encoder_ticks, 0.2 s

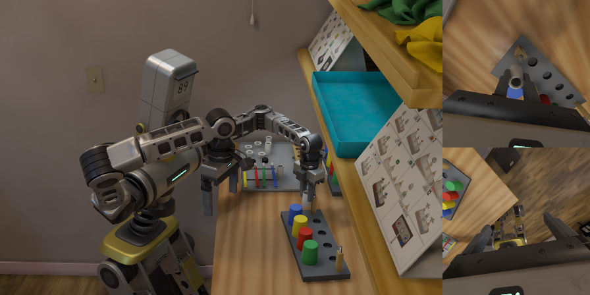R joints 153 33 -119 91 -40 101 -130, 367 -167 1230, 0 0 -100, 0 -100 0, 110. L joints 94 77 -91 109 -88 93 -84, 391 376 952, 0 0 -100, 91 -42 0, 27. Torso joints 388. Base. Camera 936 -1092 1932, -47 76 -46, 85 52 -1
3789,2427,698,3088,1590,3200,563,110,3120,2927,1009,3284,1043,3101,1096,27,388,0,0,2048

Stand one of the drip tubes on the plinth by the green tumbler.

3789,2428,698,3088,1591,3199,563,110,3138,2814,991,3214,1054,3096,1167,24,388,0,0,2048
